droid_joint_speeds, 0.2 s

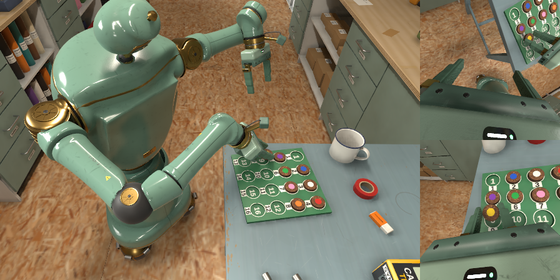R joints 98 3 -82 97 -146 71 19, 539 186 48, 38 62 -69, 86 -52 0, 37. L joints 37 83 22 141 -121 129 13, 392 335 152, 36 -11 -92, 8 -98 15, 110. Torso joints 150. Camera 792 -361 709, -46 51 -73, 74 67 0

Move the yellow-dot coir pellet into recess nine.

[-0.06, 0.12, -0.05, 0.24, -0.14, 0.04, 0.13, 0.70, 0.01, 0.01, -0.01, 0.00, 0.01, -0.01, 0.01, 0.00, 0.000]
